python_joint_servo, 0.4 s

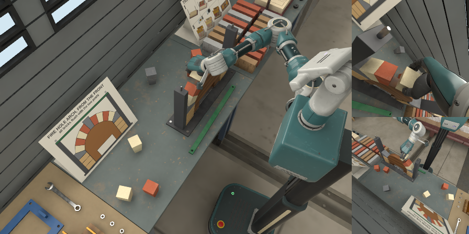R joints 76 59 -82 122 40 -94 62, 511 -245 299, -5 -35 -94, 99 -14 0, 50, tips 14 14 125, 24 78 126, 6 79 126, -10 43 56, -22 42 51. Torso joints 881. Base. Camera 227 582 1369, 22 -46 -86, -90 -44 1
arm.servo_j([1.326, 1.036, -1.430, 2.136, 0.698, -1.641, 1.085])
arm.gripper.move(0.050)
arm.move_thumb(0.014, 0.014, 0.125)
arm.move_index(0.024, 0.078, 0.126)
arm.move_middle(0.006, 0.079, 0.126)
arm.move_ring(-0.010, 0.043, 0.056)
arm.move_little(-0.022, 0.042, 0.051)
torso.move(0.881)
base.move(0.000, 0.000, 0.000)

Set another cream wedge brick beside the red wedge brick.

arm.servo_j([1.309, 1.032, -1.435, 2.137, 0.676, -1.631, 1.101])
arm.gripper.move(0.035)
arm.move_thumb(0.018, 0.054, 0.113)
arm.move_index(0.022, 0.057, 0.121)
arm.move_middle(0.005, 0.058, 0.119)
arm.move_little(-0.021, 0.042, 0.051)
